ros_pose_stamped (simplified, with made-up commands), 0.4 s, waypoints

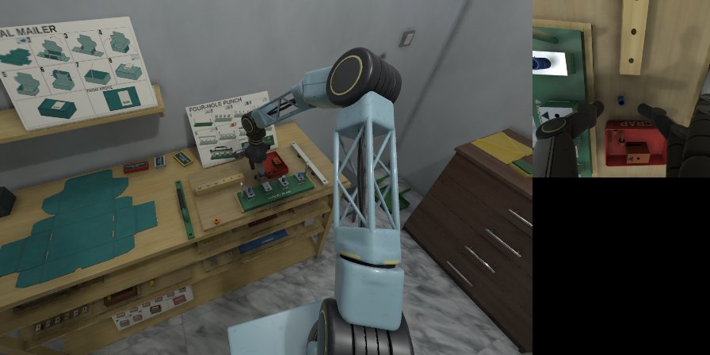R 799 26 866, 5 2 -100, 99 15 5, 57, tips 0 -41 176, 30 123 159, 0 39 178, -30 121 160. Camera 18 183 1635, 68 -18 -71, -25 -97 0
pose: {position: {x: 0.7992, y: 0.0257, z: 0.8658}, orientation: {x: 0.650, y: 0.759, z: 0.022, w: 0.014}}
gripper: {position: 0.0568}
thumb: {thumb_x: 0.0000, thumb_y: -0.0414, thumb_z: 0.1758}
index: {index_x: 0.0303, index_y: 0.1227, index_z: 0.1588}
middle: {middle_x: 0.0000, middle_y: 0.0387, middle_z: 0.1781}
ring: {ring_x: -0.0303, ring_y: 0.1209, ring_z: 0.1604}

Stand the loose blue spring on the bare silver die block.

pose: {position: {x: 0.7999, y: 0.0268, z: 0.8580}, orientation: {x: 0.651, y: 0.759, z: 0.023, w: 0.014}}
gripper: {position: 0.0418}
thumb: {thumb_x: 0.0000, thumb_y: -0.0335, thumb_z: 0.1759}
index: {index_x: 0.0303, index_y: 0.1252, index_z: 0.1573}
middle: {middle_x: 0.0000, middle_y: 0.0302, middle_z: 0.1781}
ring: {ring_x: -0.0303, ring_y: 0.1247, ring_z: 0.1567}
